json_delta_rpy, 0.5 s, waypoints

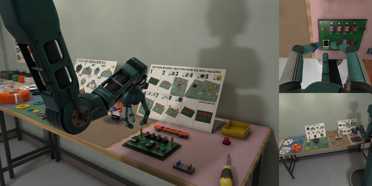R 498 22 95, 18 1 -98, -57 -81 -12, 32, tips 0 -24 152, 21 12 152, -21 12 153. Base. Camera -184 -436 414, 82 52 -24, 53 -85 -2

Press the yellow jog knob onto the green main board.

{"arm": {"position": {"x": 0.6, "y": -0.6, "z": 13.1}, "rotation": {"roll": 0.5, "pitch": -9.0, "yaw": -0.1}, "thumb": {"thumb_x": 0.0, "thumb_y": 0.4, "thumb_z": 0.0}, "index": {"index_x": 0.1, "index_y": 0.1, "index_z": 0.0}, "middle": {"middle_x": -0.5, "middle_y": 0.3, "middle_z": 0.0}}}
